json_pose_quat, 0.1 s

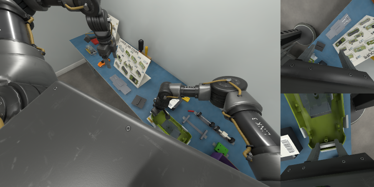R 371 18 910, 0 0 -100, -93 36 0, 47. L 430 381 1220, 0 0 -100, 98 20 0, 80. Base. Camera 108 30 1617, 44 22 -87, 45 -89 0
{"right": {"position": [0.371, 0.018, 0.910], "rotation": [0.002, 0.566, -0.824, 0.001], "gripper": 0.047}, "left": {"position": [0.430, 0.381, 1.220], "rotation": [0.001, 0.633, 0.774, 0.000], "gripper": 0.080}, "base": [0.000, 0.000, 0.000]}

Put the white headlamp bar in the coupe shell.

{"right": {"position": [0.371, 0.018, 0.907], "rotation": [0.001, 0.566, -0.824, 0.001], "gripper": 0.037}, "left": {"position": [0.431, 0.381, 1.219]}}
